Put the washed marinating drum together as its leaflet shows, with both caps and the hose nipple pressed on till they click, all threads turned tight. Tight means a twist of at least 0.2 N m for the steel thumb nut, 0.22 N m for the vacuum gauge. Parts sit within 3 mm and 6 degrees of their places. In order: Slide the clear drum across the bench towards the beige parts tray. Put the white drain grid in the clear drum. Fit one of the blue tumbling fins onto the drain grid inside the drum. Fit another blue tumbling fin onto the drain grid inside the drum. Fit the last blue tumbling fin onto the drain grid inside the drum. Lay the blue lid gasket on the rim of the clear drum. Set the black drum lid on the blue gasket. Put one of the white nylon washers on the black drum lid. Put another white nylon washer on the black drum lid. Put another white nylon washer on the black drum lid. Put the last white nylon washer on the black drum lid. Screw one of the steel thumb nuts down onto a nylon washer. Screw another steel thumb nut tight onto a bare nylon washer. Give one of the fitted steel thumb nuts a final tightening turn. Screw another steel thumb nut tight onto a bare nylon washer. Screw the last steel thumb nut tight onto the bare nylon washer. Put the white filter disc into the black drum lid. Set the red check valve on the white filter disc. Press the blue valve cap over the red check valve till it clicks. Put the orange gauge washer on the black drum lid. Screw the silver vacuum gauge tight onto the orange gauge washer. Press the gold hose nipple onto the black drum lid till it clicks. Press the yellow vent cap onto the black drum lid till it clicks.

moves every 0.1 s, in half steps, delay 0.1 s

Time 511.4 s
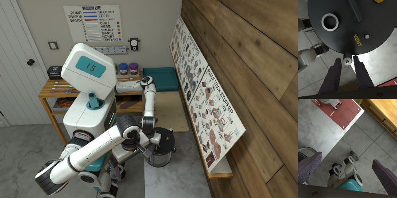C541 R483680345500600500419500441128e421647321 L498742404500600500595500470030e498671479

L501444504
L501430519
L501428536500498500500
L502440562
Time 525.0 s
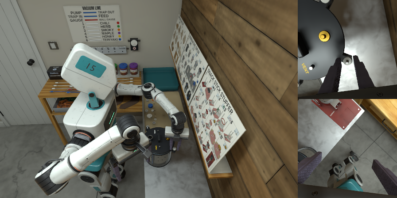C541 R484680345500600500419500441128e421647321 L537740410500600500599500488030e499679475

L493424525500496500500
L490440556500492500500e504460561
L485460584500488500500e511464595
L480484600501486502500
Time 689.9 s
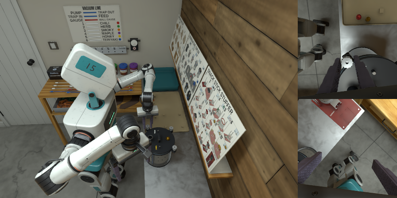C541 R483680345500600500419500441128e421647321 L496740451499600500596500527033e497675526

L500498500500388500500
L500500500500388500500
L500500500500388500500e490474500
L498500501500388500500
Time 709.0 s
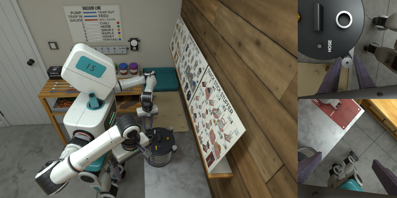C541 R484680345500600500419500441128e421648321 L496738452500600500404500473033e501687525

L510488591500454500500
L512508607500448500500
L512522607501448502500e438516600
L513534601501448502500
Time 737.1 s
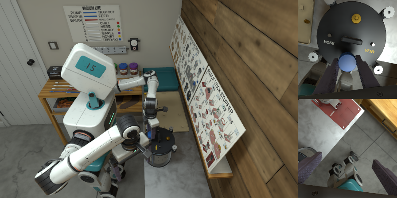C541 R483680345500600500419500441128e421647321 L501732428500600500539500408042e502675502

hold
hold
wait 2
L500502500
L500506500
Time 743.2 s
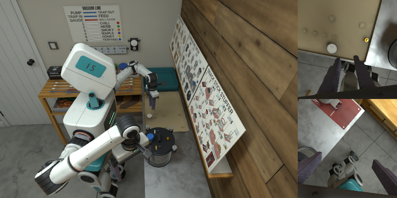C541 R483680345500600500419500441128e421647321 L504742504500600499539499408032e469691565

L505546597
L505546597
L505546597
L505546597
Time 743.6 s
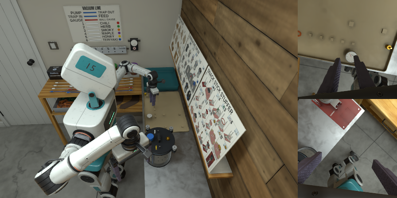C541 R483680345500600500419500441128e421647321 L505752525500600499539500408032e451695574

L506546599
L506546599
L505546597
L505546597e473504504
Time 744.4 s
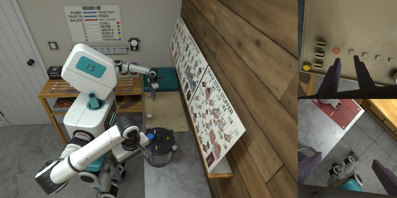C541 R483680345500600500419500441128e421648321 L507772567500600499539500408032e434696577

L502518538e503500500
L501508519e503500500
Le501500502
hold
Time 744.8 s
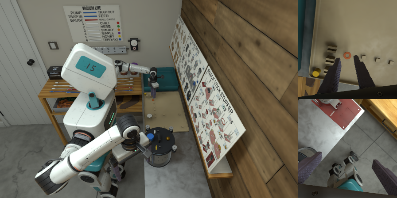C541 R483680345500600500419500441128e421647321 L508776574500600500539500408032e434696577

hold
L502520499
L502540499
L500544500
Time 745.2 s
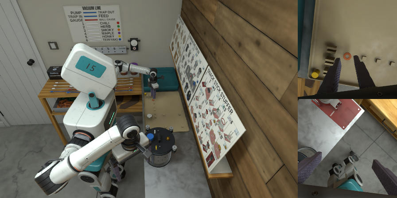C541 R483680345500600500419500441128e421647321 L508779574500600500539500408032e434696577

L500538500
L499530498
L499520498
L500510500
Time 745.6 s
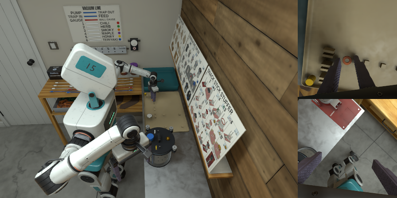C541 R483680345500600500419500441128e421647321 L508787574500600500539500408032e436696577

hold
hold
L500500500500500500467
hold
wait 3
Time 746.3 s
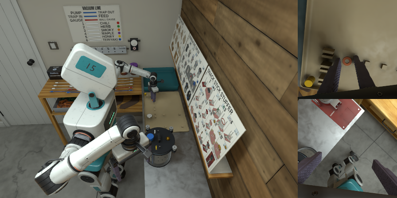C541 R483680345500600500419500441128e421647321 L508787574500600500539500408024e436697577

hold
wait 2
L500472497
L502442489
L506430467
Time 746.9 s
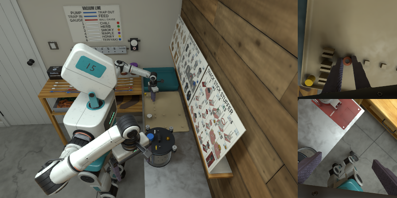C541 R484680345500600500419500441128e421647321 L508785574500600500539500408022e435696577

L509434443
L514442422
L515448411
L515452406
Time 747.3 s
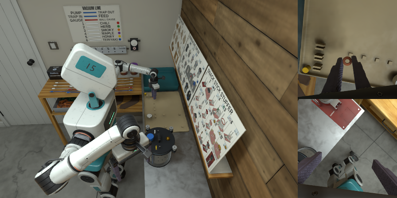C541 R483680345500600500419500441128e421647321 L510770562501600500539500408022e436696577

L513452408
L513452408
L515452406
Re502500499 L515452406e565490481
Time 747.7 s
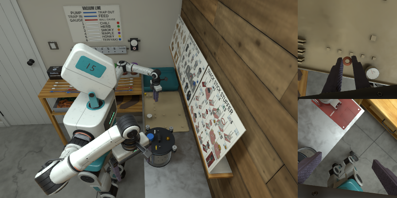C541 R483680345500600500419500441128e421647321 L513759542500600501539500408022e446696575

L515450406e569486476
L516450408e571484469
L515454406e574480463
L516452408
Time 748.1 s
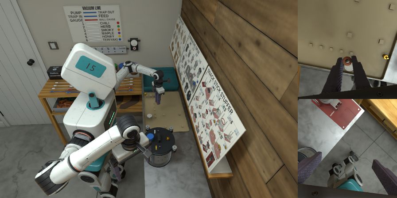C541 R483680345500600500419500441128e421647321 L516748521500600501539500408022e461694570

L514450409
L515452406
L515452406
L514454405
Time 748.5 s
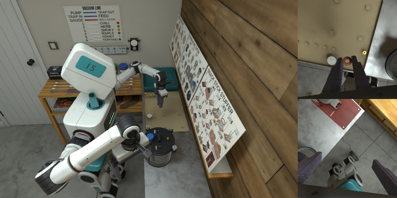C541 R483680345500600500419500441128e421647321 L519737500500600500539500408022e477689559

L515458404e559464427
L517464402e547450425
L516468401e541452422
L516472398e540468418
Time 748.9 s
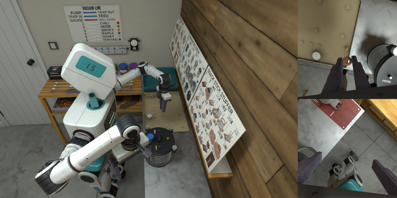C541 R483680345500600500419500441128e421647321 L523728479500600501539501408022e490680543

L516480398e538478412
L518488397e532482409
L518494397
L517496395
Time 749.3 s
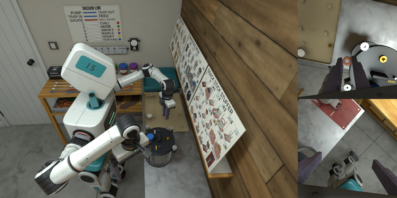C541 R483680345500600500419500441128e421647321 L526723456499600501539501408022e498674523

L516502398
L514514412
L512528433
L509534464
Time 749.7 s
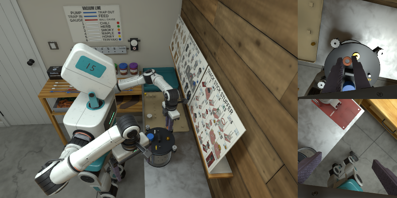C541 R483680345500600500419500441128e421647321 L530724434500600501539501408022e502673502

L505534489
L500520500
hold
hold
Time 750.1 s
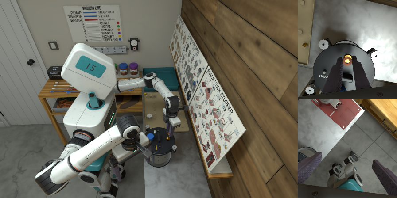C541 R483680345500600500419500441128e421647321 L531730430500600500539500408022e503676498

L493514497
L488526496
L490526497
L496518498
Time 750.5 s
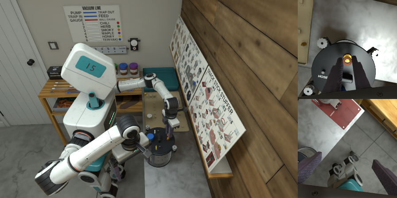C541 R483680345500600500419500441128e421647321 L529733429500600500539500408022e503678499

hold
hold
hold
L498502501
hold
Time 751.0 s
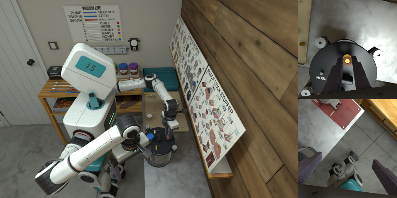C541 R483680345500600500419500441128e421647321 L529736429500600500539500408022e503679499

L499504498
L499508498
L500510500
L501510502
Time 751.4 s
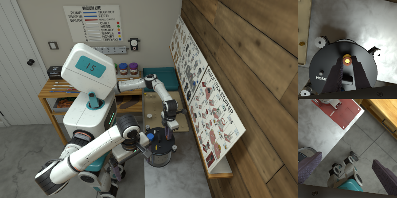C541 R483680345500600500419500441128e421647321 L529737429500600500539500408022e503679499

L500510500
L500510500
L500510500
L500508500
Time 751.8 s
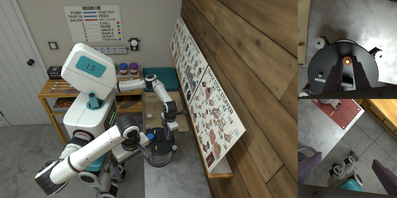C541 R483680345500600500419500441128e421647321 L529739429500600500539500408022e504680499

L500506500
hold
hold
L500504500501500502510
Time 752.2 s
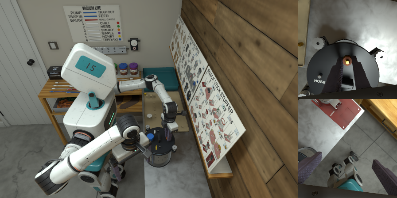C541 R483680345500600500419500441128e421647321 L529740429500600500539500408022e504681499

hold
hold
hold
L500500500
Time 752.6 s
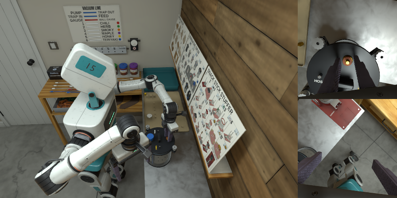C541 R483680345500600500419500441128e421647321 L529740429500600501539501408032e504681499

hold
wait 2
L500470500
L498440504
L493426517
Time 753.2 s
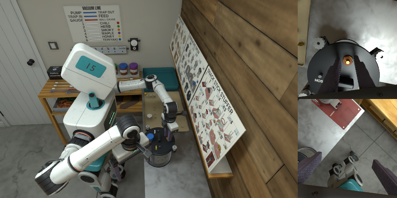C541 R484680345500600500419500441128e421647321 L529738429500600500539501408032e504680499

L488428538500500500525
L479444564
L472464586e481470587
L469490598e472474603
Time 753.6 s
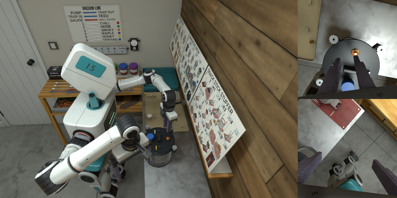C541 R483680345500600500419500441128e421647321 L526723437500600500539500408032e502673506

L467514599e472498603
L468534593e473520597
L468548591e471530591
L471560587e468536586
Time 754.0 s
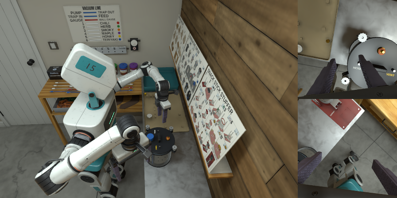C541 R483680345500600500419500441128e421648321 L519725458501600500539500408057e495672529

L473564583
L473568580
L474570577
L475570576
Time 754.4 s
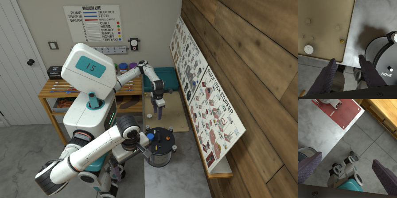C541 R483680345500600500419500441128e421648321 L513738477500600500539500408057e487681547

L475570576
L474572574
L474570574
L475570576
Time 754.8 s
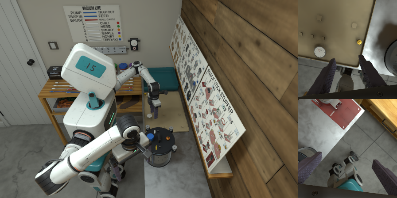C541 R483680345500600500419500441128e421648321 L507754494500600500539500408057e474690561

L475568576500500500500
L477562568
L480554558
L485540545
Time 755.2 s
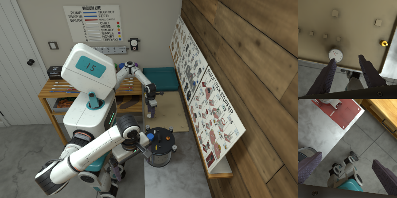C541 R483680345500600500419500441128e421648321 L501769510500600500539500408057e458696571

L489528530
L496514515
hold
hold
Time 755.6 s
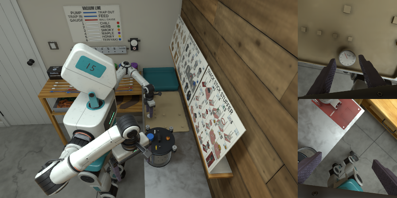C541 R483680345500600500419500441128e421648321 L499776517500600500539500408057e451697574

hold
hold
L500516500
L500530500
L500532500
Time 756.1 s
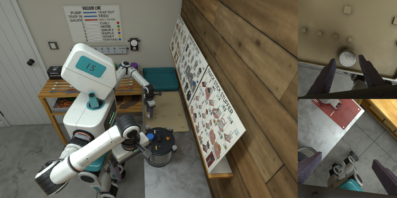C541 R483680345500600500419500441128e421647321 L499777517500600500539500408057e451698574

L500526500
L499520498
L500516500
L500508500
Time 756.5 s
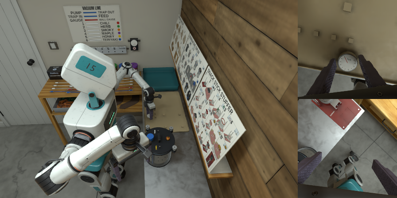C541 R483680345500600500419500441128e421647321 L499783517500600500539500408057e453698573

hold
L500500500500502500460
L500500500500502500460
L500500500500500500460
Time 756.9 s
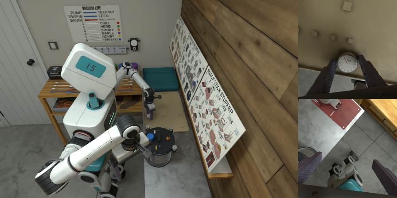C541 R483680345500600500419500441128e421647321 L499784517500600500539500408057e453699573

hold
L500500500500500500490
L500500500500500500490
L500500500500500500490
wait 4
L500470497500498500500
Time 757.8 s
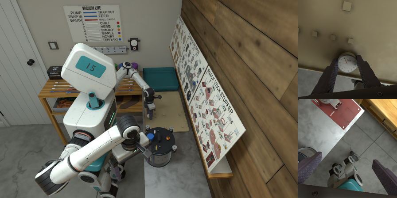C541 R483680345500600500419500441128e421647321 L499784517500600500538500408046e453699573

L501440492500492500500
L508426473500474500500
L514426454500454500500
L516432440500440500500
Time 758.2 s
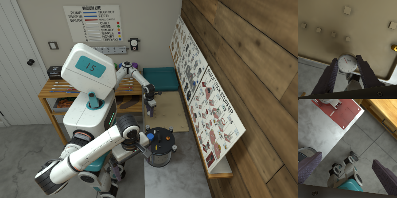C541 R483680345500600500419500441128e421647321 L500772513500600500551500414046e454697573

Re500500500 L518438431498432501500e567476467
L519440430498430501500
L521440429500428500500
L518440429500428500500
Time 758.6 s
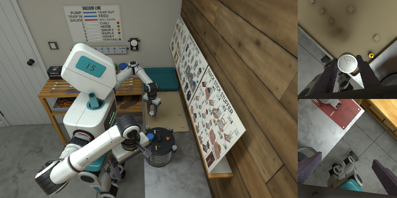C541 R483680345500600500419500441128e421647321 L504757498500600500587500451046e468693566

L518440429499430498500
L519440430497430500500e552462446
L519440430498428501500e549456441
L519440430500428500500
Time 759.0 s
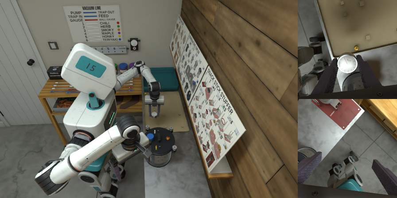C541 R483680345500600500419500441128e421647321 L509744482500600500600500503046e482686554

L518442429499430498500
L518444429499430498500
L519446430499428498500
L519452430499428498500
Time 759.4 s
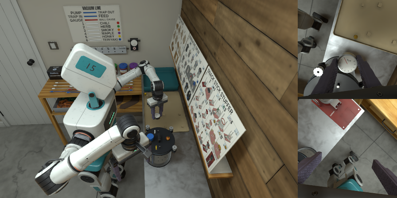C541 R483680345500600500419500441128e421647321 L513731467500600500584500555046e491676540

L519458430500430500500e518456431
L519464430500430500500
L521470429499430498500
L519480430499430498500
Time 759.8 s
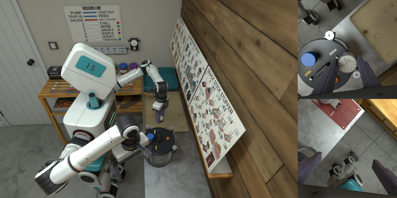C541 R483680345500600500419500441128e421647321 L517722451500600500543500590046e496667524

L519488430499428498500
L519494430499428498500
L518500431499432498500
L516512440499440498500
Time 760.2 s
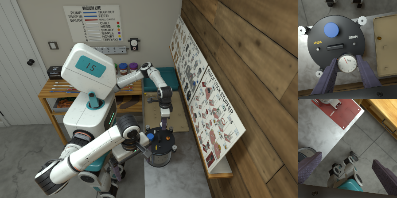C541 R483680345500600500419500441128e421647321 L521720435500600500490500599046e497663508

L513526452499452498500
L508534473500472500500
L504532492
L500520500
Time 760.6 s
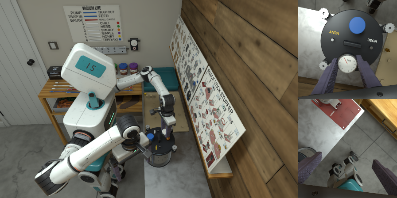C541 R483680345500600500419500441128e421647321 L524726427500600501461499592046e498663497

hold
hold
hold
L511506505
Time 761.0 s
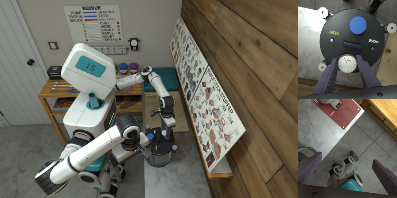C541 R483680345500600500419500441128e421647321 L523727427500600500461500592046e499664497

L521514509
L522518511
L519516509
L513514505
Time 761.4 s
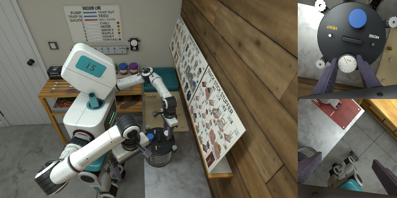C541 R484680345500600500419500441128e421647321 L527730428500600500461500592046e499666498

L507512503499500498500
L503508500
hold
hold
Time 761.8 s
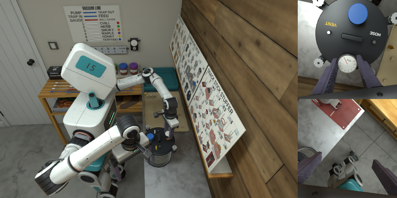C541 R483680345500600500419500441128e421647321 L529733429501600500461500592046e500668499

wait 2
L497500500
L497504500
L498506501
L500508500
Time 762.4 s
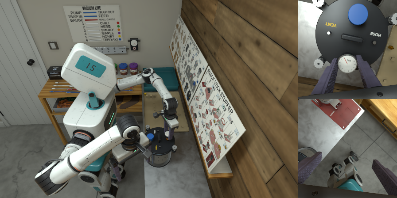C541 R483680345500600500419500441128e421647321 L528733429501600500461500592046e500668499

L500508500
L500508500
L500508500
L500506500
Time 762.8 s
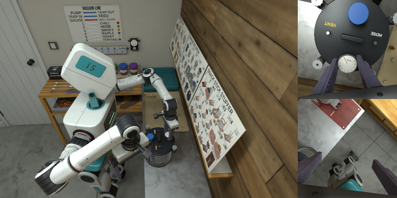C541 R483680345500600500419500441128e421647321 L529735429500600500461500592046e500669499

L500500500
hold
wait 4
L498500501500546500506
L498500501501592502500
